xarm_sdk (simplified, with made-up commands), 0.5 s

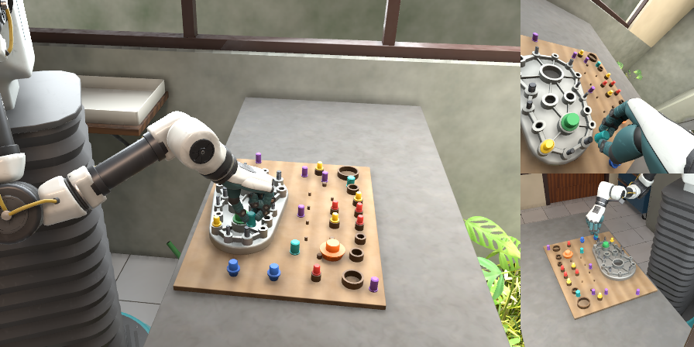R 442 -313 109, 5 0 -100, 98 19 5, 8, tips 14 34 124, 24 58 125, 6 58 125, -10 41 58, -21 40 53. Base. Camera 205 -1111 687, 26 82 -50, 95 -30 0
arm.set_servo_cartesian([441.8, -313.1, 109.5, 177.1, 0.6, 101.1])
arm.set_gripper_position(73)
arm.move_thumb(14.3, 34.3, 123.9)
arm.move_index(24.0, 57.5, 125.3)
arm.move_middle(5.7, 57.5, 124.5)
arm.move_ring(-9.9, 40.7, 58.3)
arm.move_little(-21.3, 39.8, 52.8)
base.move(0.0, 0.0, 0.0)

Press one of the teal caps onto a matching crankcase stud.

arm.set_servo_cartesian([433.9, -305.5, 105.8, 176.8, 0.1, 102.1])
arm.set_gripper_position(0)
arm.move_thumb(16.2, 44.9, 120.8)
arm.move_index(22.0, 50.9, 123.4)
arm.move_middle(6.5, 54.0, 123.4)
arm.move_ring(-9.8, 42.4, 56.0)
arm.move_little(-21.2, 40.7, 51.8)
